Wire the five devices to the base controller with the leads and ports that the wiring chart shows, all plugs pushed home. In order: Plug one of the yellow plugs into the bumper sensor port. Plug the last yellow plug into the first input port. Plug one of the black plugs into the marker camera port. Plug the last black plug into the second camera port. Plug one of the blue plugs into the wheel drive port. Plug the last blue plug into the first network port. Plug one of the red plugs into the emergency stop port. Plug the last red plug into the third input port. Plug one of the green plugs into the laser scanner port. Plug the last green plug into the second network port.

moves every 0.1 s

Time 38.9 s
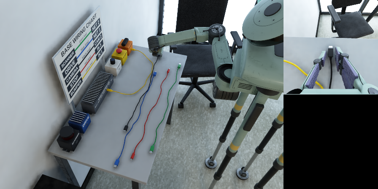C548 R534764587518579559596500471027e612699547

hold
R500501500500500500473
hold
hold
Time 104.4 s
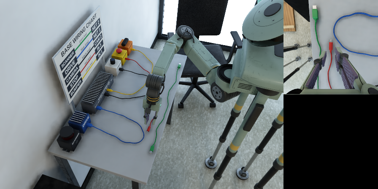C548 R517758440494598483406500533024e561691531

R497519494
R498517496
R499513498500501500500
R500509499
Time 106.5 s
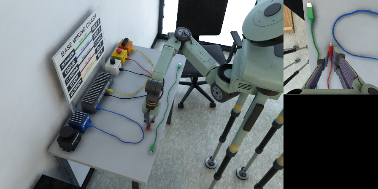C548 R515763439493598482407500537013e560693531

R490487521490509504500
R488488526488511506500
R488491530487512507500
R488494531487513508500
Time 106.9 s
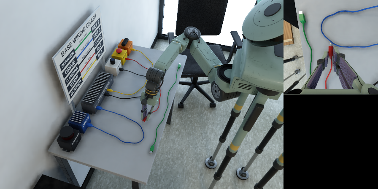C548 R511758449481593468413500550013e576699541

R488496530489514507500
R488497531490515507500
R488498532491515508500
R489499533492516508500
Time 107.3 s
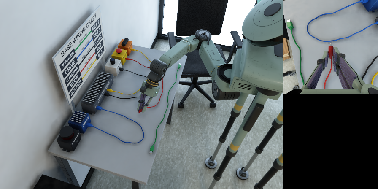C548 R506756462465585460426500567013e594708548

R489500532494517507500
R489500532495518506500
R489500533496519504500
R489500534498519503500
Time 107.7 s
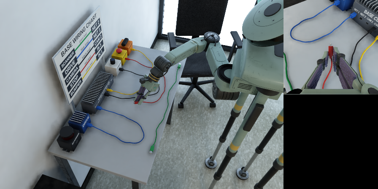C548 R502756474450579464442500581013e607713549

R489500533500519501500
R489500533501519500500
R489500533501519499500
R488500532501519498500
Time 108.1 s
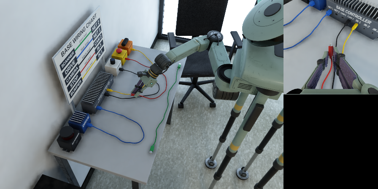C548 R497756489440578480469500595013e610710549

R487501532501520496500
R486501531501519496500
R483501530501519496500
R482501528501519496500
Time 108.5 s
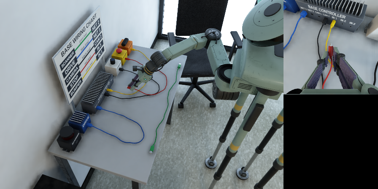C548 R491757502442581497496501600013e606706549

R480501524500520497500
R481502519500519498500
R483502513500517499500
R486501508501513500500
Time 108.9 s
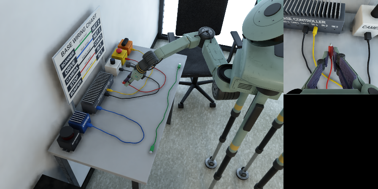C548 R483758511446583512522501597013e596703547

R489501504501509500500
R493501502500505500500
R496501502
R498500501
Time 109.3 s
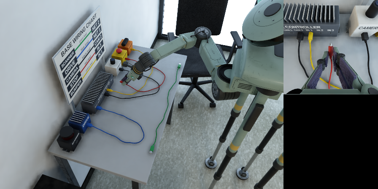C548 R480758512447583517531500595013e591703546

hold
hold
hold
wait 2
R496501501499500495500
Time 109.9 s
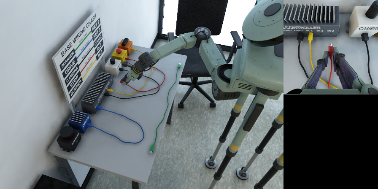C548 R480758512447583517531501595013e591703546

R492502503497500490500
R488503504496501485500
R486503504495500483500
R485502504495500483500
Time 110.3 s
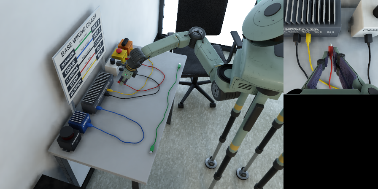C548 R475759513464592512531500595013e580701543

R485502504495500484500
R487502504497500488500
R489501504498500492500
R491500503
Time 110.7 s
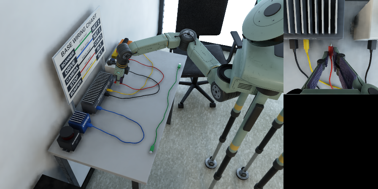C548 R470760515482598506531500595013e568701538

R494500502
R495500501
R496500502
R496500502
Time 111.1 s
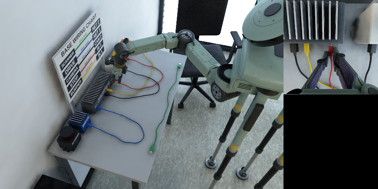C548 R468760516483598506531499595013e566701536

R496499501
R496499501
hold
hold
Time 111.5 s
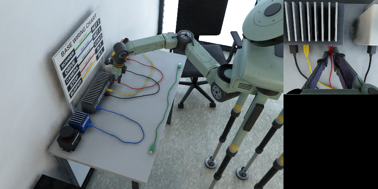C548 R467760516483598506531499595013e565701536

hold
R496499501
R494499502
R492499502
R491499503
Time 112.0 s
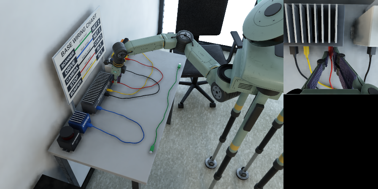C548 R466760516484599506531499595013e564701535

R491500503
R493499502
R492499503
R493499502
